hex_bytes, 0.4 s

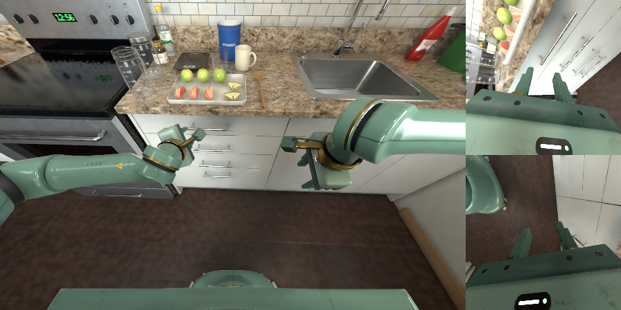R 187 348 208, 0 97 24, -1 -24 97, 50. L -153 371 367, 0 48 88, 32 83 -46, 40. Base. Head 0 52. Camera 529, 0 79 62, 100 0 0

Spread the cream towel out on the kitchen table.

8008008008008008008B77F58047C57E68007E8A2F800800800800800
